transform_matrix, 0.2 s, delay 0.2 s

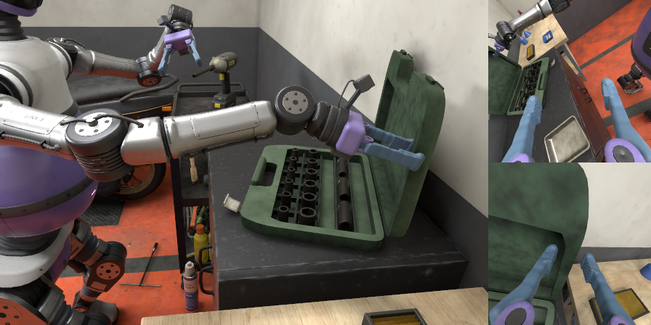R 844 -482 223, 91 -32 -26, -33 -94 0, 42. L 444 95 242, 1 -84 -55, -95 16 -26, 100. Camera 499 -980 485, 12 88 -47, 99 -12 2
right matrix: 0.249 -0.329 0.911 0.844 -0.087 -0.944 -0.317 -0.482 0.965 -0.001 -0.264 0.223; gripper: 0.042
left matrix: -0.303 -0.953 0.006 0.444 -0.522 0.161 -0.838 0.095 0.797 -0.257 -0.546 0.242; gripper: 0.100

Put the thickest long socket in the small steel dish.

right matrix: 0.343 -0.321 0.882 0.801 -0.114 -0.947 -0.301 -0.450 0.932 0.003 -0.362 0.200; gripper: 0.095
left matrix: -0.303 -0.953 0.007 0.444 -0.522 0.160 -0.837 0.095 0.797 -0.257 -0.546 0.242
